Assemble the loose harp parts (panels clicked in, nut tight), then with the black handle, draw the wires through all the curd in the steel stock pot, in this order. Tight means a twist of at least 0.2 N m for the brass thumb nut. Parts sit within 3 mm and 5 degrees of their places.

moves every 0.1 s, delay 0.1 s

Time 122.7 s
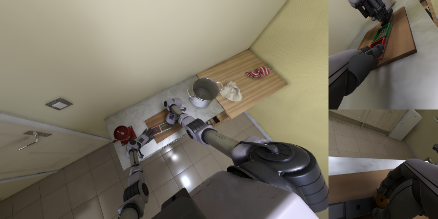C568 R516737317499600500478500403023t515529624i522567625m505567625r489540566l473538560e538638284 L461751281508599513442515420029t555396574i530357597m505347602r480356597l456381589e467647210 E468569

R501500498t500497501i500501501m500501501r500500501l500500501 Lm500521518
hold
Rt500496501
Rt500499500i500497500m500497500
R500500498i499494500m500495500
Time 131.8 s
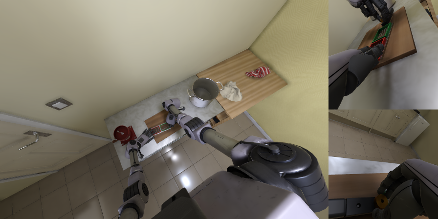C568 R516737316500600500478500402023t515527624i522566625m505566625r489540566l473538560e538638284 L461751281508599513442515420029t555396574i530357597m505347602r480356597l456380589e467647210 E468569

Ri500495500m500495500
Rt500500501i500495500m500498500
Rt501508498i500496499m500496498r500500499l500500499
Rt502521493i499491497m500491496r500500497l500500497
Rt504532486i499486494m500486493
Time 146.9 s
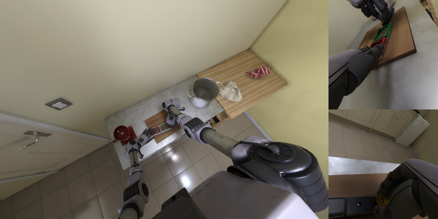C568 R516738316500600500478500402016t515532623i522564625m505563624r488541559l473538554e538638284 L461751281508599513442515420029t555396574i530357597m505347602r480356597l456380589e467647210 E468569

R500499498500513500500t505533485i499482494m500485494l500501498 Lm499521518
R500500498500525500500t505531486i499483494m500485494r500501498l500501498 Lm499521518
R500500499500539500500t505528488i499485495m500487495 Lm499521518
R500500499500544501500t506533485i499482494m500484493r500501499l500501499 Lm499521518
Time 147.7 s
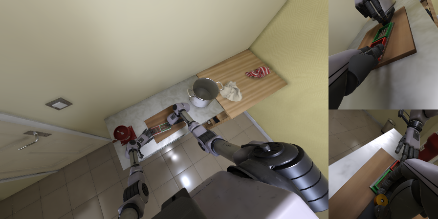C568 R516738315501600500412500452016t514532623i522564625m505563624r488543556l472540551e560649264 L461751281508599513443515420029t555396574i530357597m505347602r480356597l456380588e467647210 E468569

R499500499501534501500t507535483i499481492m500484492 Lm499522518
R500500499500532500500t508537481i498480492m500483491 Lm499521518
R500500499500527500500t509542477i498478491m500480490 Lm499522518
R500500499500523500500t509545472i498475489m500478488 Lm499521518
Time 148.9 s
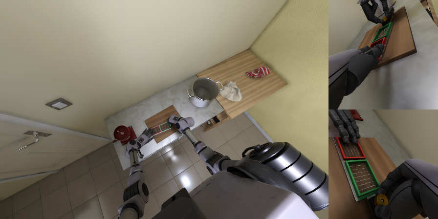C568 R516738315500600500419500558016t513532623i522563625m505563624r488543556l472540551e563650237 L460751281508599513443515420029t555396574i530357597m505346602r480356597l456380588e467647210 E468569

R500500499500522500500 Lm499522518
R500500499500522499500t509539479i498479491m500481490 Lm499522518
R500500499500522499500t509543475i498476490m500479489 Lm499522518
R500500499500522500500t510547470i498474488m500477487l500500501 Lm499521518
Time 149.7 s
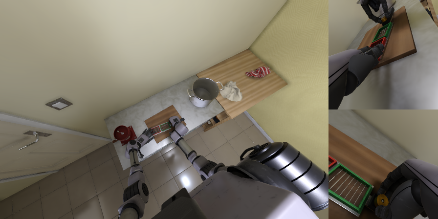C568 R515738315499600500468499595016t511532623i522563625m505564624r488544556l472541551e555649230 L460751281508599513443515420029t555396574i530357597m505346601r480356597l457382590e467647211 E468569

R501500500500508499500 Lm499522519
R501500500500507499500 Lm499522519
R501500500500508500500t514547470 Lm499522519l500501500
R502500500500507500500 Lm499522519
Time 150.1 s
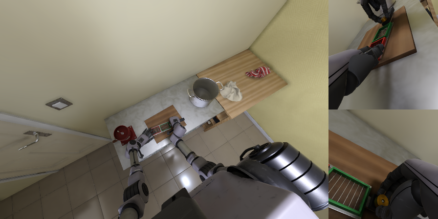C568 R515738315500600501477499597016t511532623i522563625m505564624r488544556l472541551e554649230 L461751281508599513443515420029t555396574i530357597m505346602r480356597l456379587e467647211 E468569

R502500500500505500500 Lm499522519
R501500500499503500500 Lm499522519l499497496
R501500500499503500500 Lm499522519
R501500500500503500500 Lm499522519
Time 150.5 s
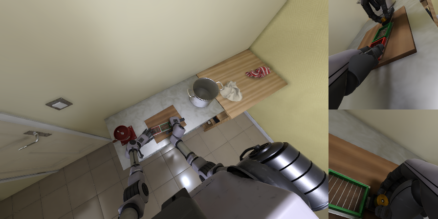C568 R515738315500600500483500599016t512532623i522563625m505563624r488544556l472541551e554649230 L461751281508599513443515420029t555396574i530357597m505347602r480356597l456381589e467647211 E468569

R502500499500503500500t514547470 Lm499522518
R502500499500503500500 Lm499522518
R501500499500500500500 Lm499522518
Lm499522518
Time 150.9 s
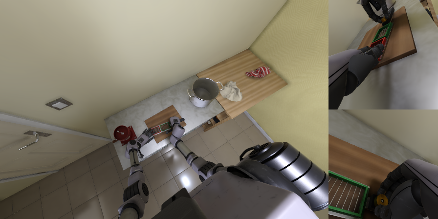C568 R515738315499600500486500599016t513532623i522563625m505563624r488544556l472541551e554649230 L461751281508599513442515420029t555396574i530357597m505347602r480356597l456380589e467647210 E468569

Lm499522518
Lm499522518
Lm499522518
Rt513547471i498476489m500477488 Lm499521518
Rt507525490i499488496m500489495 Lm499521518
Rt499500500i500499500m500499500 Lm499521518
Rt500499500i500501500m500501500 Lm499522518
Lm499522518
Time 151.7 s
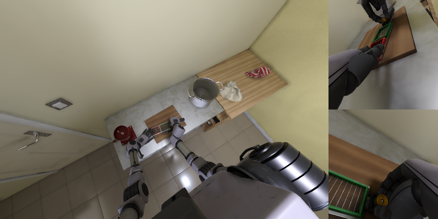C568 R515738315499600500484499599020t513530624i522565625m505565625r488544556l472541551e554649230 L460751281508599513442515420029t555396574i530357597m505346602r480356597l456380588e467647210 E468569

Rt501500500i500501500 Lm499522518
Ri500501500m500501500 Lm499521518
Rt501497500i500504500m500504500 Lm499521518
Rt501497499 Lm499521518
Rm500502500 Lm499521518
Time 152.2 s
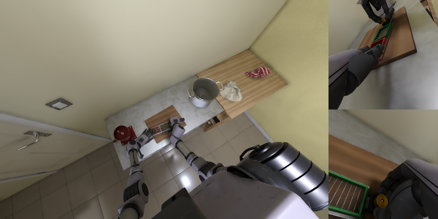C568 R516738315499600500485500599026t514527624i522569625m505569625r488544556l472541551e554649230 L461751281508599513443515420029t555396574i530357597m505346602r480356597l456380588e467647210 E468569

Rt500497500i500501500m500501500r500498504l500498504 Lm499522518
R500500500500495500500r500497506l500499504 Lm499522518
R499498500500487499500t501498501r500497506l500499504 Lm499522518
R500498500499478499500r500499505l500499504 Lm499521518
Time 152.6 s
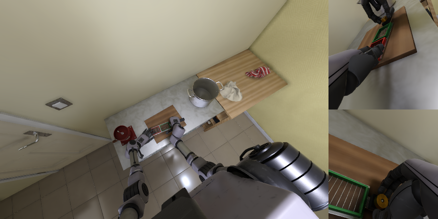C568 R515738315500600500480500598030t514525623i523570625m505569625r488541560l472539555e554649230 L461751281508599513442515420029t555396574i530357597m505347602r480356597l456380588e467647210 E468569

R501499500499472500500t501500501r500500504 Lm499521518
R501500499500470500500i500499500m500499500r500500503l500499503 Lm499521518
R501500498500473500500t500503500l500499502 Lm499521518
R501500499500478500500t501514497i499493499m500494499r500500499l500500499 Lm499521518
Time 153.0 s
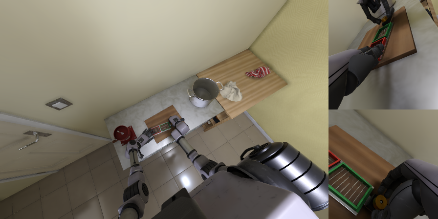C568 R516737315500600500444500583030t515524624i522569625m505569625r489540565l473538559e559650232 L460751281508599513443515420029t555396574i530357597m505347602r480356597l456380588e467647210 E468569

R500500500500488500500t500501500i500501500m500501500r500500501l500500501 Lm499522518
Rt501508498i500496499m500496499r500500499l500500499 Lm499521518
Rt500496501i500501501m500501501r500500501l500500501 Lm499521518
Rt500496501 Lm499521518l500501500
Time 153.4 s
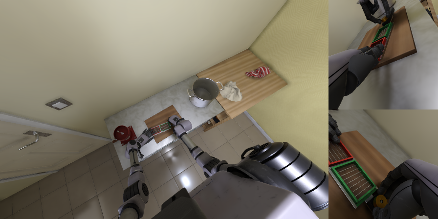C568 R516737315500600500432500573022t515529624i522566625m505566624r489540565l473538559e560650234 L461751281508599513443515420029t555396574i530357597m505347602r480356597l456380588e467647210 E468569

Ri500501501m500500501 Lm499521518
R501501500t500499500i500496500m500496500 Lm499522518l499497497
R501501500500502500500i499493500m500495500 Lm499522518
R501500500500509500500i499494500m500495500 Lm499522518
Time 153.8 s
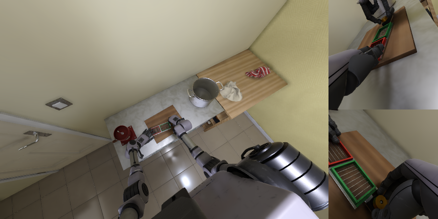C568 R516737316500600500432500574024t515526624i522565626m505564625r489540566l473538559e560650234 L461751281508599513443515420029t555396574i530357597m505347602r480356597l456381589e467647210 E468569

R500500499499517500500i500499499m500495500 Lm499521518
R500501499500520500500m500495500 Lm499521518l500501500
R501501499500521500500t501513497i499490497m500494497 Lm499521518
R500501498500521500500t503534487i498480494m500486492r500500497l500500498 Lm499521518
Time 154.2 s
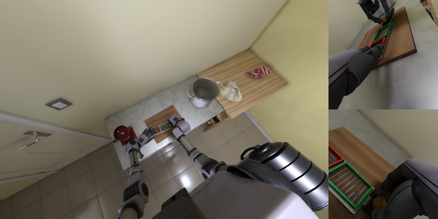C568 R516737316500600500455500589020t515526624i522562625m505560626r489540566l473538559e557649231 L461751281508599513442515420029t555396574i530357597m505347602r480356597l456381589e467647210 E468569

R500501498500522500500t507549473i498472488m500477486 Lm499521518l499497496
R500501499500521500500t509550470i498471486m500476485r500500497l500500497 Lm499521518
R500501499500519500500t511551470i498470485m500475485r500500497 Lm499521518
R500500499500512500500t515549470l500500498 Lm499521518
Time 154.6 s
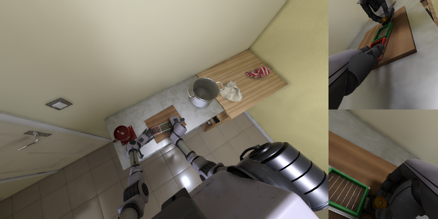C568 R515737316500600500483500599015t507530623i522560625m505560625r489540562l473538556e554649230 L460751281508599513443515420029t555396574i530357597m505347602r480356597l456381589e467647210 E468569

R501500499r500500497l500500498 Lm499521518
Rt519550470r500501497l500500498 Lm499521518
Lm499522518
Rt519550469r500501498l500501498 Lm499522518
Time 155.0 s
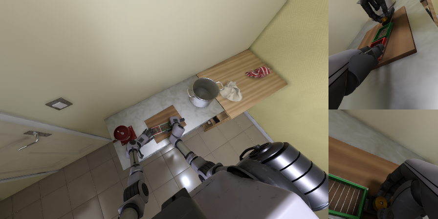C568 R515737316499600500487500599015t507530623i522559625m505560625r488541559l473538554e553649230 L461751281508599513442515420029t555396574i530357597m505347602r480356597l456380589e467647210 E468569

Lm499522518
R502500499t519550469r500501498l500501498 Lm499521518
Lm499521518
Lm499521518
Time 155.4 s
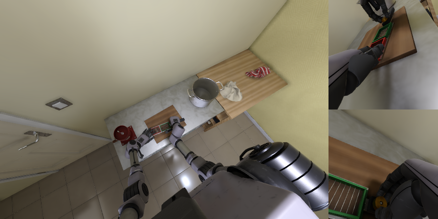C568 R516737316499600500487500599016t511529624i522560625m505560625r488542556l472539552e553649230 L461751281508599513442515420029t555396574i530357597m505347602r480356597l456380589e467647211 E468569

Rt516551468i498470485r500501500l500501499 Lm499521518
R501500499500500500500 Lm499522518
Lm499522518
Lm499522518
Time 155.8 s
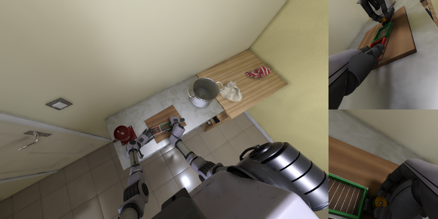C568 R516737316499600500486500599016t513529624i522560626m505560625r488543556l472540551e554649230 L461751281508599513442515420029t555396574i530357597m505347602r480356597l456380588e467647210 E468569

Lm499521518
Lm499521518
Rt508532487i498482493m500485493 Lm499521518
Rt501503500i500498500m500498500 Lm499521518
Rt500499500i500501500m500501500 Lm499521518
Lm499522519
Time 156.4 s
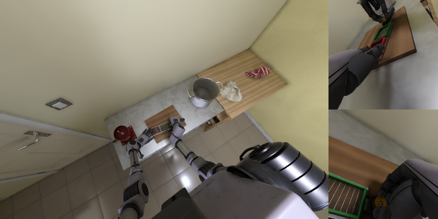C568 R516737316499600500486500599020t514526624i522561626m505561626r488543556l472540551e554649230 L460751281508599513442515420029t555396574i530357597m505346602r480356597l456380588e467647210 E468569

Rt500501499i500501499m500500499 Lm499522519
Rt500500499m500500499 Lm499522519
Rt500497500i500504500m500504500 Lm499522518
Rt501495500i501508500m500508500r500498504l500498504 Lm499521518
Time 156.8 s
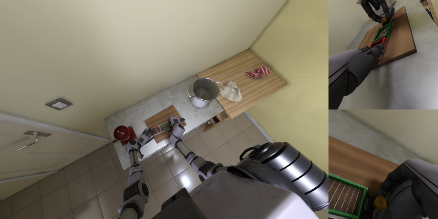C568 R516737316499600500486500599025t514525624i522565626m505564625r488543556l472540551e553649230 L461751281508599513442515420029t555396574i530357597m505347602r480356597l456380588e467647210 E468569

Ri501509500m500508500r500499505l500499504 Lm499521518
Rt501499501i500504500r500499505l500499505 Lm499521518
Rm500501500r500499505l500499505 L501505496m499521518
Rr500499504 L501502497m499521518
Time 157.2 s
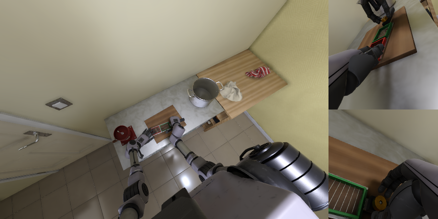C568 R516737316499600500486500599034t515522625i523571626m505571625r489541562l473538557e553649230 L461751281508599513443515420029t555396574i530357597m505347603r480356597l456380588e467647210 E468569

R500499499t500501500r500499503 L502497498m499521517
R500497499500498500500r500499502l500500501 L502492499m499519516l500501500
R500495499500494500500 L502488498m499518514
R500493499500487500500 L501485498m499513509l499497496
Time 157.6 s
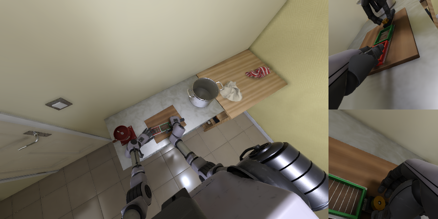C568 R516736315499600500480500598032t515523625i523571626m505570625r489540566l473538559e554649229 L461746281507599510442512419021t555396574i530357597m505363617r480356597l457382591e472648208 E468569

R500491500500483500500 L498484495m499507504l499496495
R500491500500483500500 L492482488m499497498
R500493500500484500500 L486480478499499500500m500486490
R500493500500484499500 L483477468499497500500m500482486
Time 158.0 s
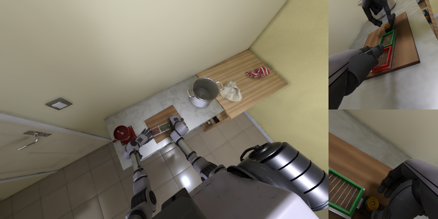C568 R516732316499600500460500591032t515523625i523571626m505570625r489540566l473538559e557649228 L458739276506599509443510419022t555396574i530357597m505360615r480356597l456381589e477649199 E468569

R500492500500482499500 L484474459499493500500m500487488
R500489500499476500500 L488473450498488500500
R500487500500472500500 L491471444498485500500m500498497
R500487500500472500500 L493470443498483500500
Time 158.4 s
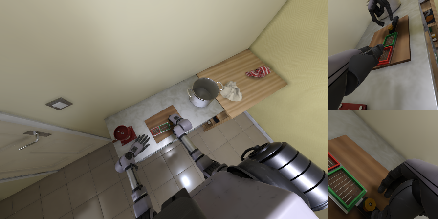C568 R516728316500600500432500573032t515523625i523571626m505570625r489540566l473538559e562649231 L453727256505600507456509411027t555396574i530357597m505350606r480356597l456381589e483648176 E468569

R499490499500478500500 L490470445498483500500
R500491501500482500500 L487468446498482500500
R500494500500487500500 L478466455498480501500
R500496500500491500500 L465464471498479501500m500497496
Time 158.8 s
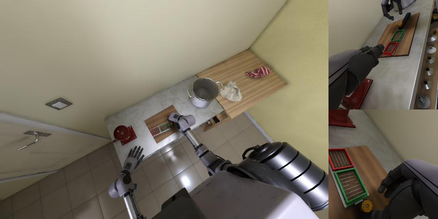C568 R516724315500600500414500551032t515523625i523571626m505570625r489540566l473538559e566650235 L445712233502600505485505401028t555396574i530357597m505350606r480356597l456381589e486640150 E468569

R500498501499495500500 L455461484498478500500
L450460491498478500500
R500500500 L451462494498479500500
R500500499500500500500 L454466495498481501500
